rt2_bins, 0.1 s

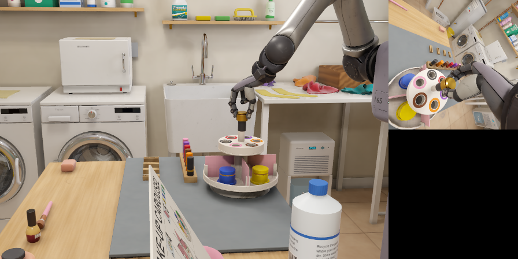R 503 -111 224, 0 0 -100, 48 -88 0, 23, tips 12 21 104, 20 57 105, 4 57 105, -9 37 47. Base. Camera 1023 927 486, -33 -91 -26, -94 34 1

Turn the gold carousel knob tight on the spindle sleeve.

0 128 128 127 127 129 107 228 128 128 128 128 128 128 128 128 128 128 128 128 128 128 128
